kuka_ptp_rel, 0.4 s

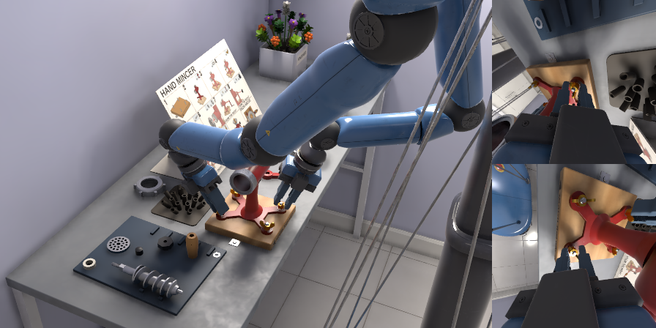R joints -29 -26 113 -6 -65 -80, 329 -101 55, 37 10 -92, 86 33 38, 20. L joints -22 32 42 16 -97 85, 462 -9 54, -44 -12 -89, 82 -46 -35, 20. Torso joints 845. Base. Camera -40 945 901, 34 -76 -55, -91 -42 1

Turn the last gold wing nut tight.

R: PTP_REL {A1 -0.16, A2 -0.05, A3 0.03, A4 -0.10, A5 0.12, A6 45.88}
R: GRIP(19.8)
L: PTP_REL {A1 -0.01, A2 -0.06, A3 0.19, A4 -0.10, A5 -0.27, A6 -43.37}
L: GRIP(19.8)
